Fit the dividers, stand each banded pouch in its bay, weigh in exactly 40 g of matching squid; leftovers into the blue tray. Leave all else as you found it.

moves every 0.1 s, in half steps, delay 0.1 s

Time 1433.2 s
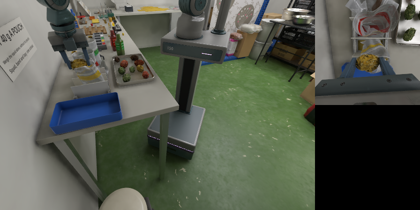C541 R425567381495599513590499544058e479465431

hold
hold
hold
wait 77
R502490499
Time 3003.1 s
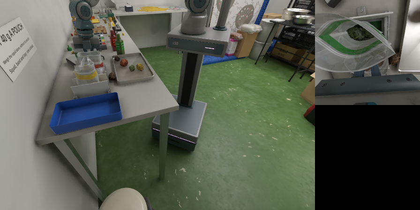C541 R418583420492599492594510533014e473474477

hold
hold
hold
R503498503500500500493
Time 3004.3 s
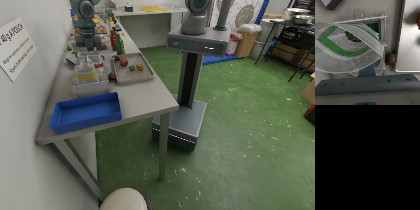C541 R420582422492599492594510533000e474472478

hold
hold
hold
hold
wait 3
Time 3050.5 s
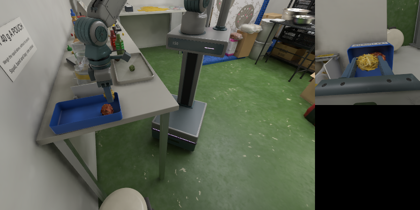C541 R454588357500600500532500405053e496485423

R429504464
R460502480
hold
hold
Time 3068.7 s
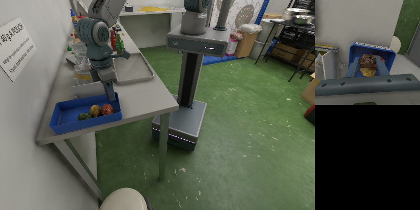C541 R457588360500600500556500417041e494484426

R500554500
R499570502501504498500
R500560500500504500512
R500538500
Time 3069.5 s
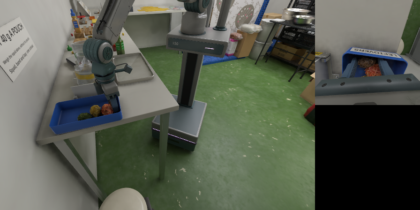C541 R457602360500600500554500416053e491493424

R500466500
R506430500
R525402501
R551402505
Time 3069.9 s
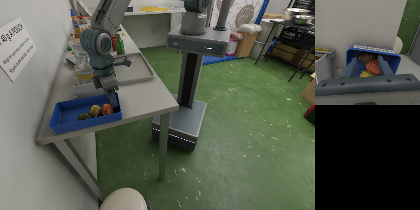C541 R458593360500600500554500416053e492489425

R570404504
R582410506500500500532
R586412507
R583416508
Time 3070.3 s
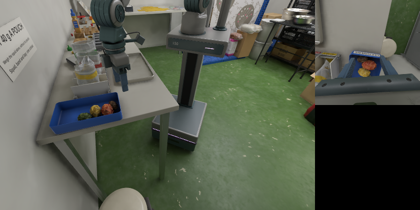C541 R470576361500600499554500416064e501471429

R574426505e541442525
R559442505502500499500
R532468503
R510488501
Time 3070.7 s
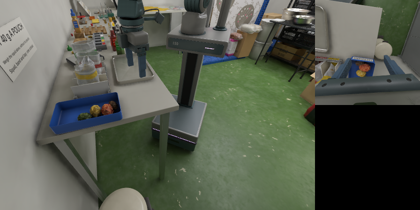C541 R486560363500600500554500416085e510458434

hold
hold
R500500500
hold
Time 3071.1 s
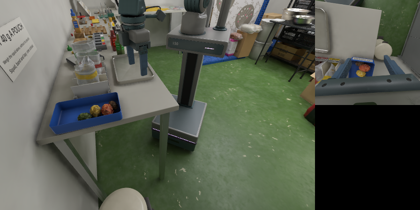C541 R486560363500600500554500416085e511457434

hold
hold
hold
hold
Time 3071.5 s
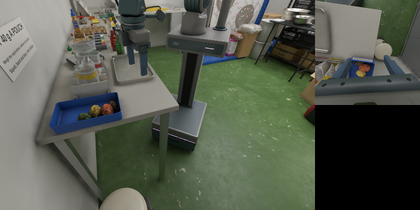C541 R486560363500600500554500416085e511457434

hold
hold
hold
hold
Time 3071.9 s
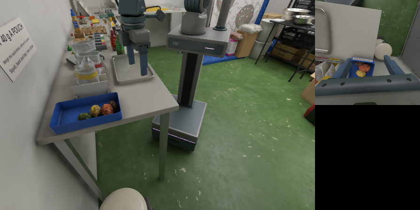C541 R486560363500600500554500416085e511457434

done
